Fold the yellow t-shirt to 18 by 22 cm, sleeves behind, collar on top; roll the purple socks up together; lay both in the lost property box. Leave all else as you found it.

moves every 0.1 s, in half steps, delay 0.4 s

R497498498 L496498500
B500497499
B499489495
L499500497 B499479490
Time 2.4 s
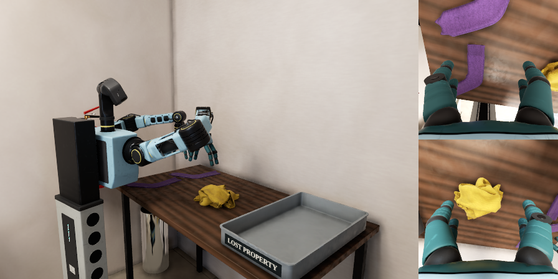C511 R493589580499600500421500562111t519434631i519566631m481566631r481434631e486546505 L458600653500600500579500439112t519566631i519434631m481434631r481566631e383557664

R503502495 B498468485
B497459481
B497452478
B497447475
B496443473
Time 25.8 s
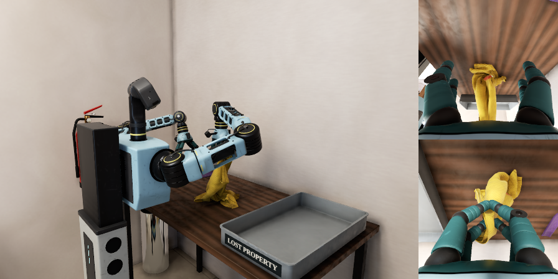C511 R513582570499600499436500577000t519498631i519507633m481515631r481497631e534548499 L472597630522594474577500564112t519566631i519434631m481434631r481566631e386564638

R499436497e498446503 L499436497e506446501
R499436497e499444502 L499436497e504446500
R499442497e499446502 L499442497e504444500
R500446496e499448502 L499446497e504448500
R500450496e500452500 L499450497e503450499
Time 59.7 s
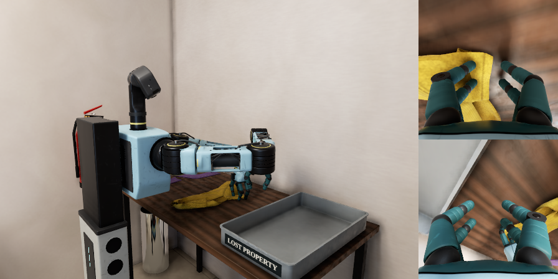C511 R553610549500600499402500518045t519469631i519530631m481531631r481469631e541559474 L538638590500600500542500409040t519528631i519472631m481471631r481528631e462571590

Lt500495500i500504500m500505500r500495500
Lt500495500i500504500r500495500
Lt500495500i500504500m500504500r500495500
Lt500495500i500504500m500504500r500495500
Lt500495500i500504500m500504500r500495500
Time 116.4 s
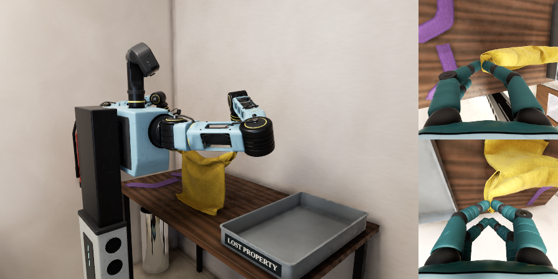C511 R532567545508591540431476568000t518496631i519511632m481506632r481495632e534537449 L458569620541591501555476420000t519497629i519482631m481460631r481537631e361538630

R535540527510502490500e503508506 L536544530511500488500
R535540527510502490500 L536544530510500490500
R534538529510500490500 L536544530509500489500
R536540530509500489500 L536544530509498489500
R534540529509500489500 L536546530509498489500e521506512
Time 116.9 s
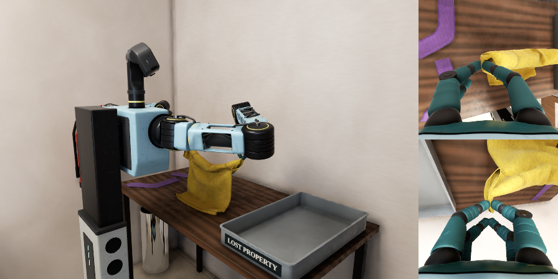C511 R540576552515588546429477567000t518496631i519511632m481506632r481495632e535540451 L466579627548587506553476419000t519497629i519482631m481460631r481537631e363540631

R535540527510500487500 L536544530509500489500
R534540529510500487500 L538544531509500489500
R534540529509500489500 L536544530509500489500
R536540530510500490500 L538544531509498489500
R536540530510500490500 L538544531509500489500
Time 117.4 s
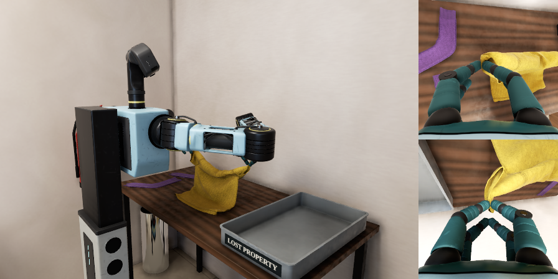C511 R548585559521583551428478565000t518496631i519511632m481506632r481495632e536543453 L474589634554583512552478418000t519497629i519482631m481460631r481537631e367543633

R537540528509500489500 L538542531510500490500
R537540528508500491500 L538542531509500489500
R537540528507500492500 L538542531508498491500
R536538530507500492500 L538542531507500492500
R536538530507500492500 L540542532507500492500
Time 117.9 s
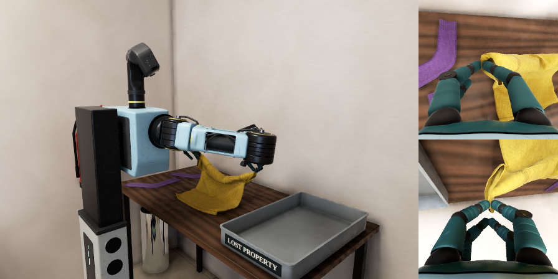C511 R556594566527578556426479564000t518496631i519511632m481506632r481495632e537547457 L483599641560578516550479416000t519497629i519482631m481460631r481537631e373546635

R536538530507500492500 L540542532507500492500
R536538530507500492500 L540540532507498492500e543518506
R538538531506500494500e505514535 L540540532507498492500
R539540529506502494500 L539540533
R539542529506502494500 L538544531506500494500
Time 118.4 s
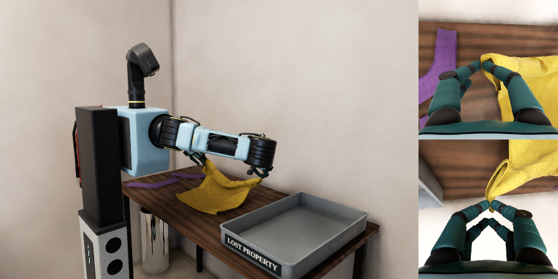C511 R565603573531574560425481563000t518496631i519511632m481506632r481495632e538551463 L492609648565574520549480415000t519497629i519482631m481460631r481537631e380550637

R536544530 L536544530
R538544531501500498500 L537542528501500498500
R536544530495500504500 L536542530495500504500
R535544527493500508500 L534542526493500508500
R528546523490500513500 L527542522490498513500
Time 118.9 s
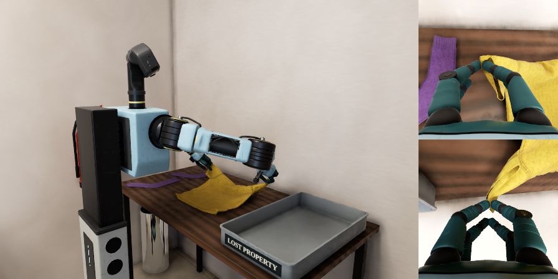C511 R573613580534570563424481562000t518496631i519511632m481506632r481495632e539555471 L501619655568570523548481414000t519497629i519482631m481460631r481537631e390554638

R520548514486502517500 L515542513486498517500
R508546507481502521500 L504538505483498522500
R502536501482500520500 L498528499484500521500
R497526501486500517500 L498518496486500517500
R498514499 L498508496
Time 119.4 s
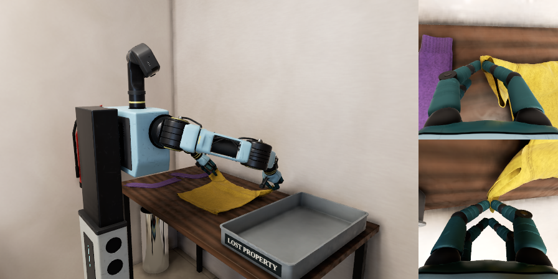C511 R581623586530575559425480563000t518496631i519511632m481506632r481495632e539559482 L508629661564574520549480415000t519497629i519482631m481460631r481537631e401558637

hold
hold
hold
hold
L499500497500500500500
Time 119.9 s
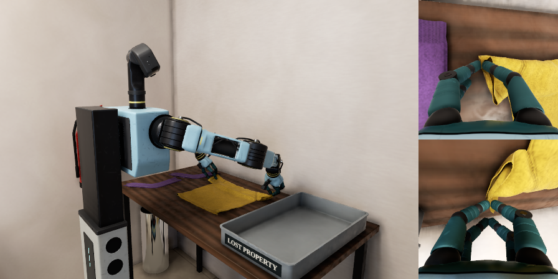C511 R581631586520584551428478565000t518496631i519511632m481506632r481495632e537561492 L508634662554583511552477418000t519497629i519482631m481460631r481537631e409559636

Lm500499500
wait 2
R497488498 L497490498
R495478497499500502500 L496480495499500502500
R494462494498500503500 L494464494496500502500
R492452493497500505500 L491454492495500504500e496474507
R491448492496500507500 L491446492495500504500
R492446493494500506500 L492444491494502506500
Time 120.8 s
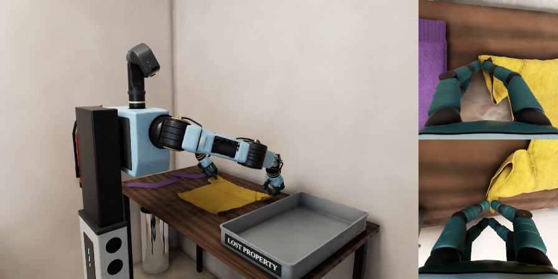C511 R581630586520584551428478566000t518496631i519511632m481506632r481495632e537561492 L508634661553584511552478418000t519497629i519482631m481460631r481537631e409559636

R492446493493500508500 L492444491493502508500
R492448493493500508500 L492444491492500509500
R491448492492500509500 L492444491492500509500
R491450492493500508500e505470507 L491446492492500509500
R492458493493500508500e502474508 L492456493
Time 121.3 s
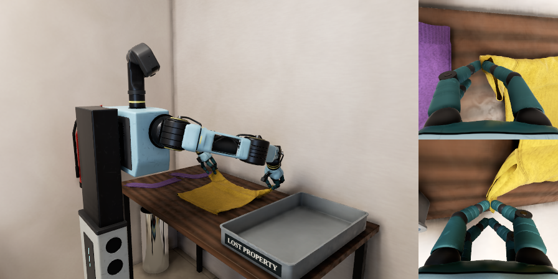C511 R580621585518586549429477566000t518496631i519511632m481506632r481495632e539557490 L506625660551585509553477418000t519497629i519482631m481460631r481537631e407553637

R494470494 L494468494497500505500
R495484497498500503500 L496480495498500503500
hold
hold
R499498497
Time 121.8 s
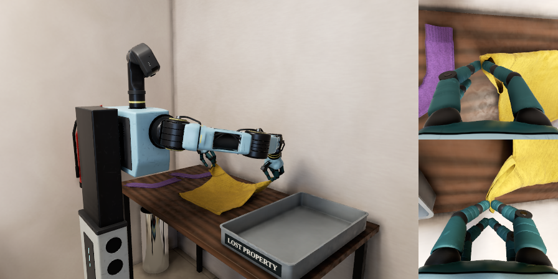C511 R578610584513589544430476568000t518496631i519511632m481506632r481495632e540551490 L504614659546589504554476419000t519497629i519482631m481460631r481537631e406549638

hold
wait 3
R496498495 L497500498 B501500500
R492498493 L492498493 B503500500
R487500490 L487498490 B506500500
R483500486 L483500486 B509500500
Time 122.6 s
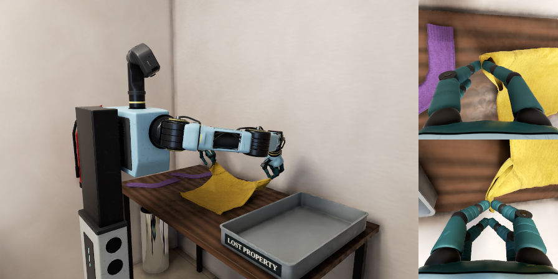C511 R578608584511590543431476568000t518496631i519511632m481506632r481495632e540550490 L504611658544590503555476420000t519497629i519482631m481460631r481537631e406548638

R478500483 L479500484 B512500500
R475500479 L475500479 B513500500
R472500477 L473498478 B514500500
R470498476 L470498476 B514500500
R472498477 L472498477 B513500500
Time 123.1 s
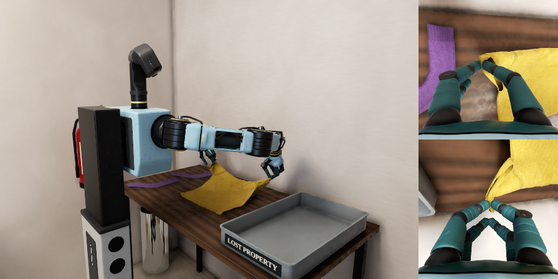C511 R578608584512589543431476568000t518496631i519511632m481506632r481495632e542550490 L504611659544590504555476420000t519497629i519482631m481460631r481537631e406548640

R477498480 L477498480 B511500500
R479498484 L479498484 B509500500
R484498488 L486498488 B506500500
hold
hold
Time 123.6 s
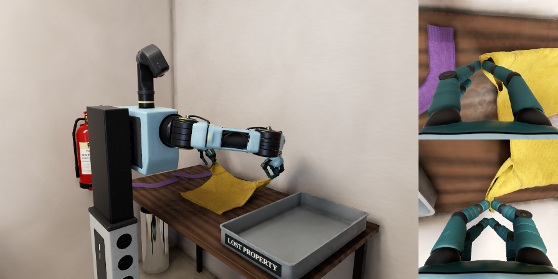C511 R578608584512589543431476568000t518496631i519511632m481506632r481495632e548549487 L504611659544590504555476420000t519497629i519482631m481460631r481537631e405547645

hold
hold
L498500499
hold
hold
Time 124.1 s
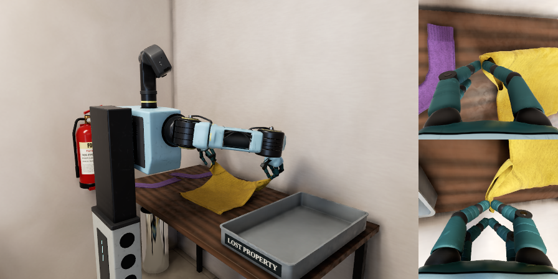C511 R578608584511589543431476568000t518496631i519511632m481506632r481495632e550549486 L504611658544590503555476420000t519497629i519482631m481460631r481537631e404547647

hold
hold
hold
hold
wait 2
R497506498 L498504496
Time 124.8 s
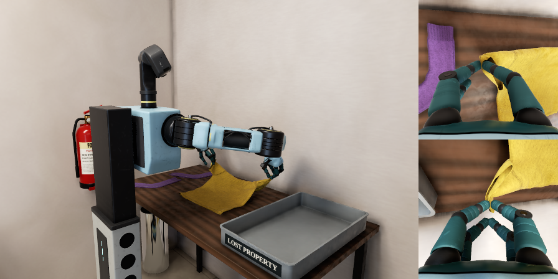C511 R578608584511590543431476568000t518496631i519511632m481506632r481495632e550549486 L504611658544590503555476420000t519497629i519482631m481460631r481537631e404547647

R496512495499500502500 L496512495499500502500
R491524492 L491522492
R488528489498500503500 L487528490498500503500
R485532487495500504500 L482528487497500505500
R481532485495500504500 L479526484495500504500
R478528483494500506500 L477524480495500504500
R475524479496500507500 L475522479494500506500
R472520477496500507500 L473518478494500506500
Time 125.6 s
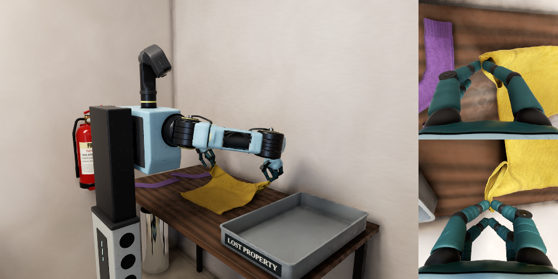C511 R577612583510590542431476568000t518496631i519511632m481506632r481495632e550551486 L503615657543590503555476420000t519497629i519482631m481460631r481537631e404548647

R471520474496500507500 L472516477494500506500
R470518476494500506500 L470516476496500507500
R470518476494498506500 L470516476496500507500
R472518477494498506500 L470516476494500506500
R473518475494500506500 L470516476494500506500
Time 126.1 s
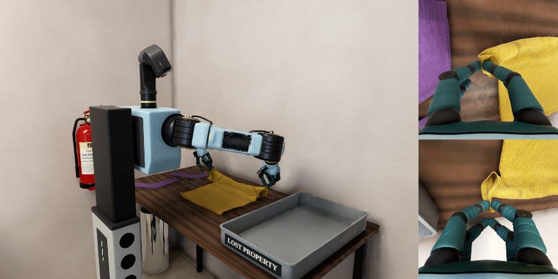C511 R572618579506592539432475569000t518496631i519511632m481506632r481495632e549553484 L498620654540592499556475421000t519497629i519482631m481460631r481537631e402549647

R472518477493500508500 L473516475493500508500
R472518477493500508500 L472516477493500508500
R472518477495500509500 L472516477493500508500
R473518478496500507500 L472514477494500506500
R477516480497500505500 L477512480496500507500
